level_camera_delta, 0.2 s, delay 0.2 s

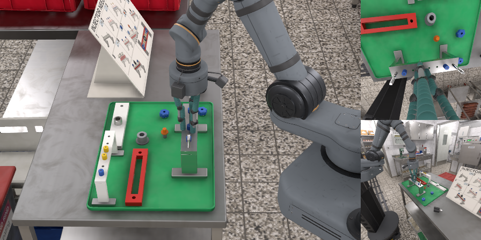R -3 975 1165, -1 100 0, -56 -1 83, 20. Camera 1090, -2 63 77, 100 3 0

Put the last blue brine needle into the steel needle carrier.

R477467485505501508503
